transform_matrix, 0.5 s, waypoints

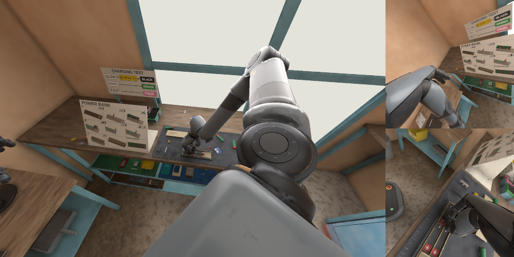R 405 -345 896, -30 -21 -93, 75 55 -36, 0, tips 17 42 123, 24 53 124, 6 52 124, -13 40 66. L 538 176 1288, 0 0 -100, -100 0 0, 96, tips 17 13 122, 29 -106 123, 6 -107 125, -18 -107 121. Base. Head -44 49. Camera 106 -55 1578, 47 -46 -75, -70 -72 0
right matrix: -0.588 0.753 -0.296 0.405 0.809 0.549 -0.211 -0.345 0.004 -0.364 -0.932 0.896; gripper: 0.000; thumb: 0.017 0.042 0.123; index: 0.024 0.053 0.124; middle: 0.006 0.052 0.124; ring: -0.013 0.040 0.066
left matrix: 0.000 -1.000 -0.001 0.538 -1.000 0.000 0.000 0.176 0.000 0.001 -1.000 1.288; gripper: 0.096; thumb: 0.017 0.013 0.122; index: 0.029 -0.106 0.123; middle: 0.006 -0.107 0.125; ring: -0.018 -0.107 0.121
base: 0.000 0.000 0.000
head: -0.774 0.854

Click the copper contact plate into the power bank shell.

right matrix: -0.588 0.753 -0.296 0.404 0.809 0.549 -0.211 -0.344 0.004 -0.364 -0.932 0.881; thumb: 0.017 0.048 0.121; index: 0.024 0.050 0.123; middle: 0.006 0.049 0.124; ring: -0.013 0.041 0.060
head: -0.766 0.853
